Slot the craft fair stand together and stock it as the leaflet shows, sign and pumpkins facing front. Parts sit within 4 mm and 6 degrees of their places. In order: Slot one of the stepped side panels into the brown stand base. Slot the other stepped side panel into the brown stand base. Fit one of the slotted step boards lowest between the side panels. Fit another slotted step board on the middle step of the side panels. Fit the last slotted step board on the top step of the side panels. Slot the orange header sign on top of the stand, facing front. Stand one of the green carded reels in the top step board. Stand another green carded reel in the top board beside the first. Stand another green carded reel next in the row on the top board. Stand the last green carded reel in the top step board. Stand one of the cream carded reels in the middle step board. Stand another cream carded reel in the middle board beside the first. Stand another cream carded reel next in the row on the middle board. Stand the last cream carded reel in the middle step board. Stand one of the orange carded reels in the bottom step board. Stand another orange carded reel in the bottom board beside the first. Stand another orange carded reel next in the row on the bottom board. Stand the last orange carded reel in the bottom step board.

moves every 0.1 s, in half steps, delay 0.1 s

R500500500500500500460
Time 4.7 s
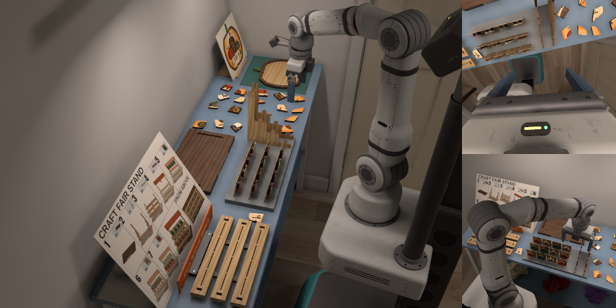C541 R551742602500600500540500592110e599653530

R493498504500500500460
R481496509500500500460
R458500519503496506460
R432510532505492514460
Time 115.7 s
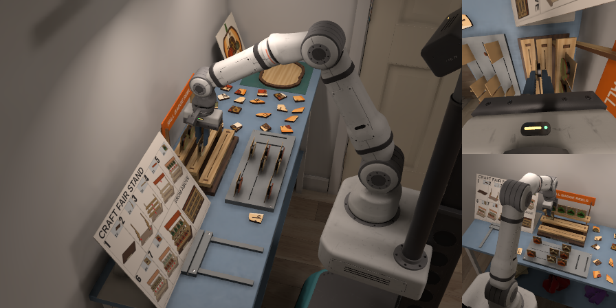C541 R473769572493600504404492527012e554668542

R490510501
R500508500
hold
R500500500
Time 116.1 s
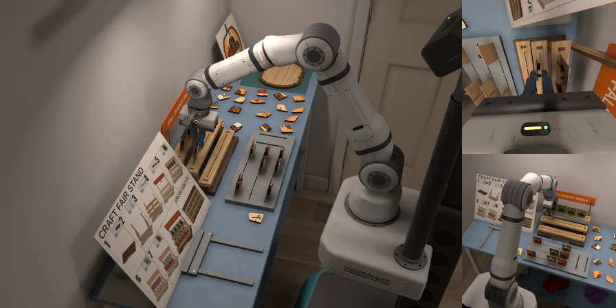C541 R472771572493600504404492527012e552669543

hold
hold
hold
R501504499
R500508500
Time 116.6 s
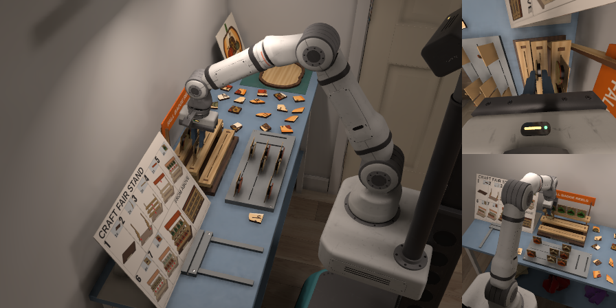C541 R472771572493600504404492527012e552669543

R500508500
R501504501
R503504500
hold
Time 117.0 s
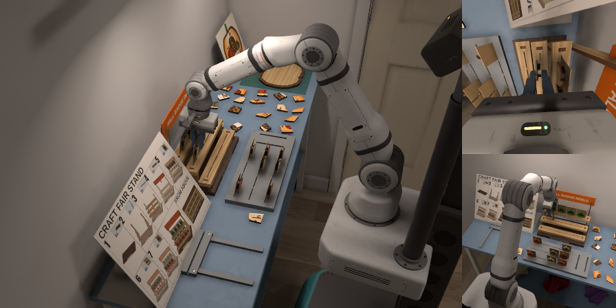C541 R472772572493600504404492527012e552669543

R500504500
R500504500
R500506500
R500508500
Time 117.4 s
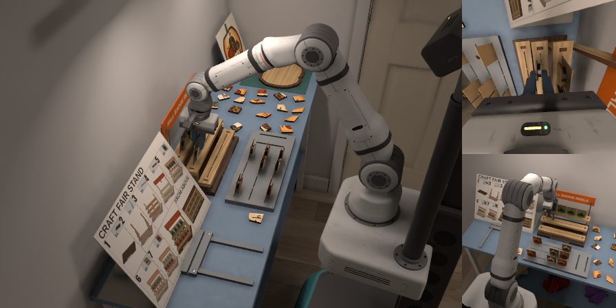C541 R472773572493600504404492527012e551669543

R500508500
R500508500
R500506500
R500504500
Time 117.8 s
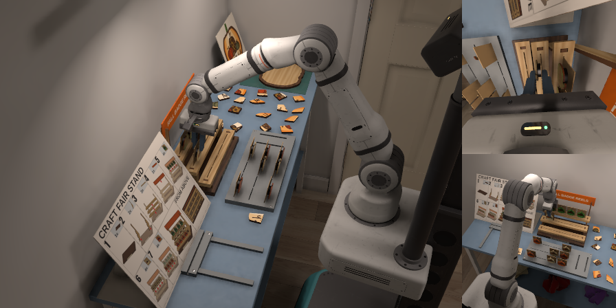C541 R472775572493600504404492527012e551670543

R500502500
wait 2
R500502500500502500514
hold
R500502500500500500500
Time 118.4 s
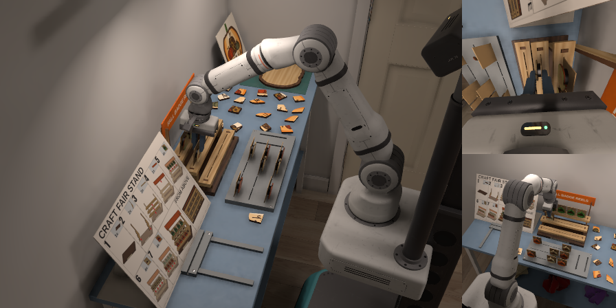C541 R472775572493600504404492528012e550670543

hold
hold
hold
R500490500
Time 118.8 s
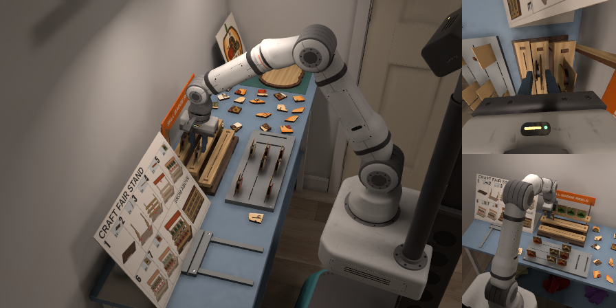C541 R472776572493600504404492528026e550670543

R501478499
R504462499
R507452499
R523456501
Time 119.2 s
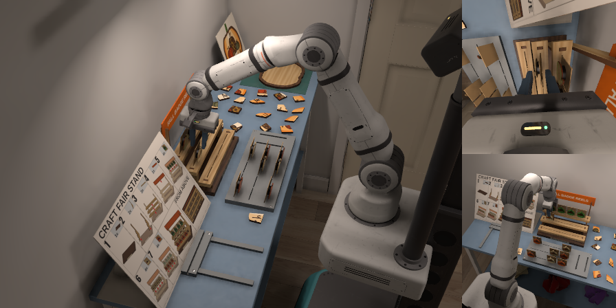C541 R472770572492600504404492528026e552669543

R548474503
R576494504
R597510507
R607522509
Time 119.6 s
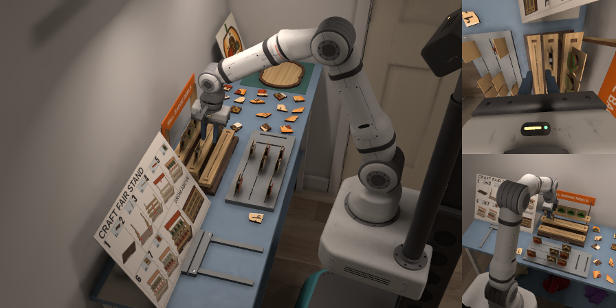C541 R486767573492600504404492528026e564662540

R609528507
R607532506
R607534509
R607536509
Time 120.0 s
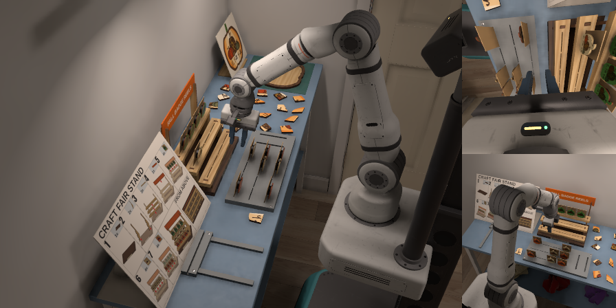C541 R509773574492600504404491528026e577657538

R606538507
R600538507
R592538506
R575534505
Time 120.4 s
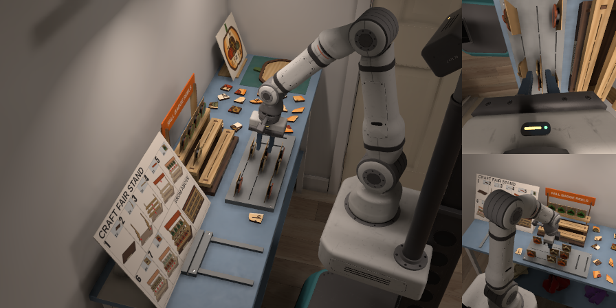C541 R527780575492600504404491528026e583656537

R552526504
R530518503
R515516502
R506512500
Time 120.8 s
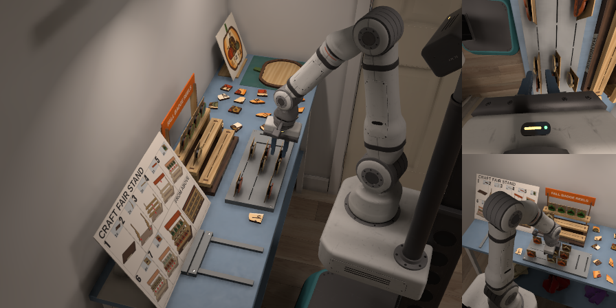C541 R537786576492600504404492528026e586655538

hold
R500500500
hold
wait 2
R499512501
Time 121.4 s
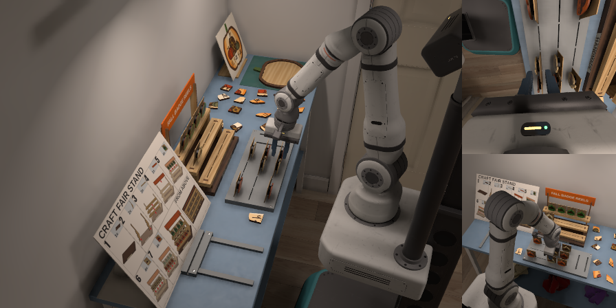C541 R537787576493600504404492528026e585655539

R499526501
R499534501
R497530500
R499518499
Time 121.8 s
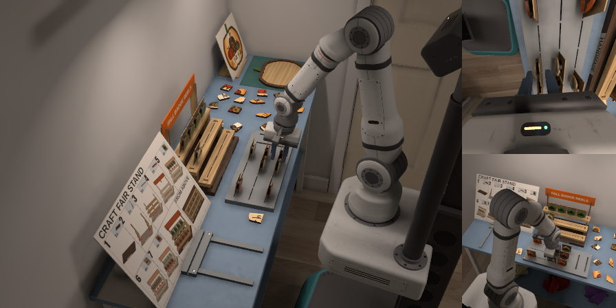C541 R537793576493600504404492528026e581657542

hold
R500500500
R501500501500500500474
hold
R500500500
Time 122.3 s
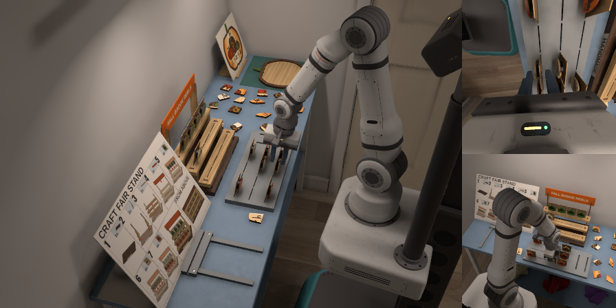C541 R536793576493600504404492528026e580657543

hold
hold
hold
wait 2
R500492500
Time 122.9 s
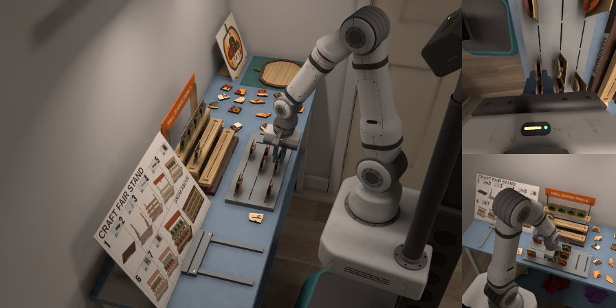C541 R536793576493600504404492528012e580657543

R500486500
R500480500
R500476500
R503458500
